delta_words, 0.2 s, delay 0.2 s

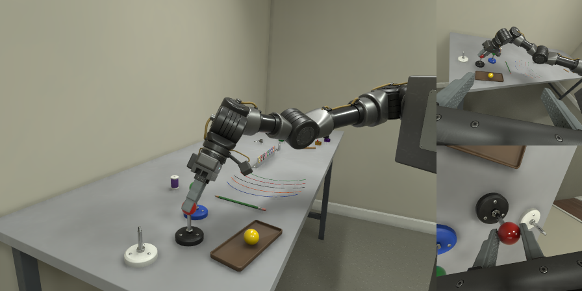R -62 292 609, -42 85 -31, -10 -38 -92, 34. L 334 19 291, -51 30 80, 81 -12 57, 110. Camera 1225, 0 24 97, 100 -1 0

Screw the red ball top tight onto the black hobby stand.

R right 0 tipaway 13 ccw 27 tipleft 10 open 15 L right 0
